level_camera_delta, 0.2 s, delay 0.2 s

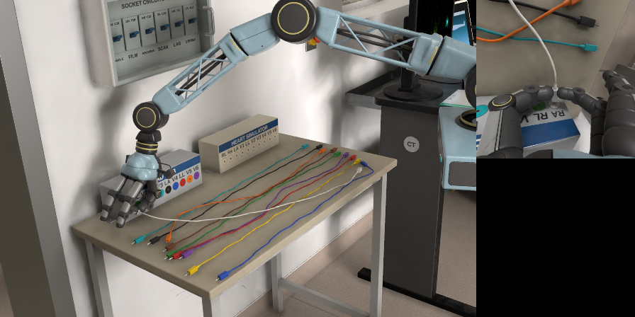R -329 763 1484, -23 96 -19, -53 -28 -80, 4, tips 0 -16 157, 30 95 176, 0 12 159, -30 95 176. Base. Camera 799, -2 38 92, 100 6 0

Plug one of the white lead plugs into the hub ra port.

R497501502500500500496t500513492i500500500m500479487r500500500 B500500500
